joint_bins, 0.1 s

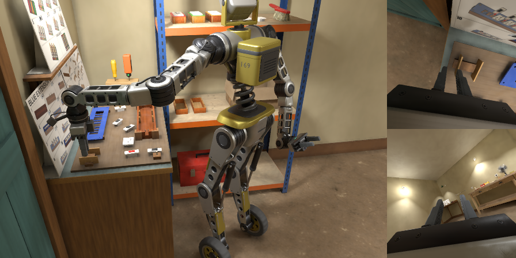R joints -21 22 -79 40 97 -102 28, -293 -202 780, -84 22 49, 12 97 -22, 40. L joints 118 113 -117 73 -100 86 -162, 185 691 930, 0 0 -100, 82 -58 0, 22. Torso joints 464. Base. Camera -741 1078 1504, 62 -63 -47, -72 -70 -1

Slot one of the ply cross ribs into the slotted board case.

128 128 128 128 128 128 128 93 128 126 124 129 130 125 130 52 128 128 128 128
